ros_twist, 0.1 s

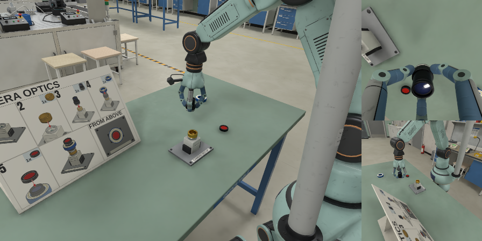R 443 182 104, 1 1 -100, 81 -59 0, 34, tips 0 -23 146, 23 13 146, -22 13 146. Base. Camera -250 598 551, 74 -40 -54, -45 -89 5

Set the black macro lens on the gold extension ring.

twist: {linear: {x: -0.188, y: 0.089, z: 0.059}, angular: {x: -0.01, y: 0.01, z: 0.72}}
gripper: {position: 0.019}
thumb: {thumb_x: 0.000, thumb_y: 0.000, thumb_z: 0.000}
index: {index_x: 0.000, index_y: 0.000, index_z: 0.000}
middle: {middle_x: 0.000, middle_y: 0.000, middle_z: 0.000}
cmd_vel: {linear: {x: 0.000, y: 0.000}, angular: {z: 0.00}}
